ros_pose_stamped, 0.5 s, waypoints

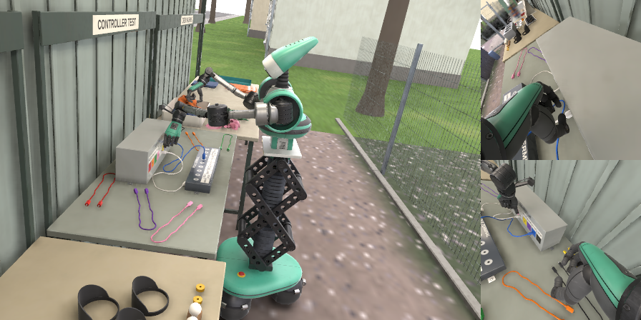R 489 -408 1070, -15 26 -96, 87 49 0, 14, tips 18 26 107, 17 67 107, 6 43 74, -10 40 66, -22 40 59. L 570 28 929, 16 -10 -98, -7 -99 9, 5, tips 17 -32 106, 18 -62 108, 6 -44 74, -10 -40 66, -21 -39 59. Base. Camera 237 1923 1646, -3 -93 -36, -99 -2 13
right_pose: {position: {x: 0.4894, y: -0.4084, z: 1.0702}, orientation: {x: -0.498, y: -0.854, z: -0.075, w: 0.130}}
right_gripper: {position: 0.0143}
right_thumb: {thumb_x: 0.0176, thumb_y: 0.0262, thumb_z: 0.1067}
right_index: {index_x: 0.0175, index_y: 0.0675, index_z: 0.1075}
right_middle: {middle_x: 0.0063, middle_y: 0.0434, middle_z: 0.0745}
right_ring: {ring_x: -0.0100, ring_y: 0.0400, ring_z: 0.0662}
right_little: {little_x: -0.0216, little_y: 0.0396, little_z: 0.0594}
left_pose: {position: {x: 0.5699, y: 0.0280, z: 0.9285}, orientation: {x: 0.995, y: -0.032, z: 0.084, w: 0.049}}
left_gripper: {position: 0.0054}
left_thumb: {thumb_x: 0.0174, thumb_y: -0.0325, thumb_z: 0.1064}
left_index: {index_x: 0.0179, index_y: -0.0621, index_z: 0.1078}
left_middle: {middle_x: 0.0065, middle_y: -0.0438, middle_z: 0.0738}
left_ring: {ring_x: -0.0101, ring_y: -0.0399, ring_z: 0.0656}
left_little: {little_x: -0.0212, little_y: -0.0393, little_z: 0.0593}
base: {forward: 0.0000, left: 0.0000, turn_left: 0.000}

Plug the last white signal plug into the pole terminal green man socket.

right_pose: {position: {x: 0.4890, y: -0.4083, z: 1.0704}, orientation: {x: -0.498, y: -0.854, z: -0.074, w: 0.129}}
right_gripper: {position: 0.0144}
right_thumb: {thumb_x: 0.0176, thumb_y: 0.0261, thumb_z: 0.1067}
right_index: {index_x: 0.0171, index_y: 0.0667, index_z: 0.1078}
right_middle: {middle_x: 0.0060, middle_y: 0.0436, middle_z: 0.0750}
right_ring: {ring_x: -0.0100, ring_y: 0.0401, ring_z: 0.0665}
right_little: {little_x: -0.0214, little_y: 0.0396, little_z: 0.0595}
left_pose: {position: {x: 0.5181, y: 0.1177, z: 1.0050}, orientation: {x: 0.981, y: -0.167, z: 0.091, w: 0.045}}
left_gripper: {position: 0.0021}
left_thumb: {thumb_x: 0.0175, thumb_y: -0.0371, thumb_z: 0.1065}
left_index: {index_x: 0.0180, index_y: -0.0633, index_z: 0.1075}
left_middle: {middle_x: 0.0065, middle_y: -0.0438, middle_z: 0.0731}
left_ring: {ring_x: -0.0103, ring_y: -0.0401, ring_z: 0.0657}
left_little: {little_x: -0.0209, little_y: -0.0393, little_z: 0.0593}
base: {forward: 0.0001, left: -0.0001, turn_left: 0.000}
